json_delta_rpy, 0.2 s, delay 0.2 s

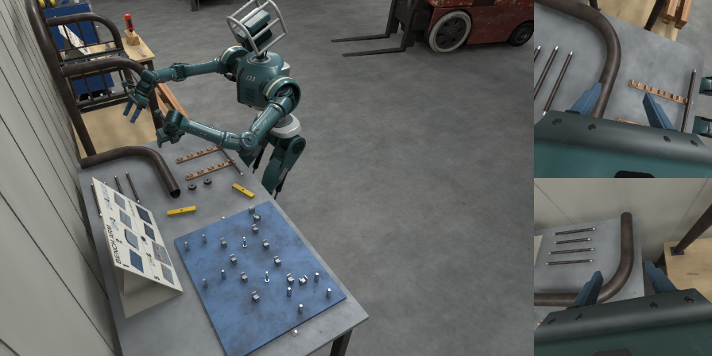R 657 -175 196, 67 7 -74, 9 -100 -1, 74. L 571 99 181, 3 -57 -82, -100 -5 -1, 74. Base. Camera 900 1405 1100, -40 -63 -67, -84 55 -1

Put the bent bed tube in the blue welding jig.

{"right": {"position": {"x": 27.1, "y": 3.7, "z": -31.4}, "rotation": {"roll": -0.4, "pitch": 1.1, "yaw": -4.9}}, "left": {"position": {"x": 15.6, "y": -6.0, "z": -30.3}, "rotation": {"roll": 0.9, "pitch": 0.3, "yaw": -1.6}}}
